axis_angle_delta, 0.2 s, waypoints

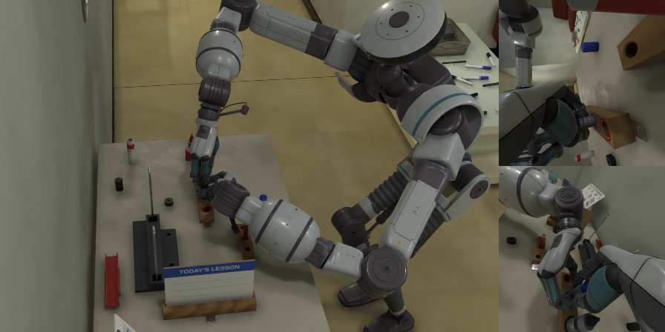R 744 -56 123, 1 0 -100, 71 71 1, 19, tips 21 37 153, 34 75 155, 9 77 155. L 743 -52 72, 43 -74 -52, 87 50 0, 17, tips 21 -39 153, 34 -76 154, 9 -75 155. Base. Camera 1306 1384 1384, -35 -70 -62, -91 41 4

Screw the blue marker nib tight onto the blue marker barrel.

right position: 0.0 0.0 -0.1; rotation: 0.01 0.01 -1.00 24.4; gripper: 0.2; thumb: 0.1 1.3 -0.4; index: -0.1 -0.6 -0.3; middle: -0.1 -0.5 -0.3
left position: 0.1 0.0 0.0; gripper: 0.2; thumb: 0.2 -1.5 -0.4; index: -0.1 0.9 -0.3; middle: 0.0 0.5 -0.2
base: 0.0 0.0 0.0
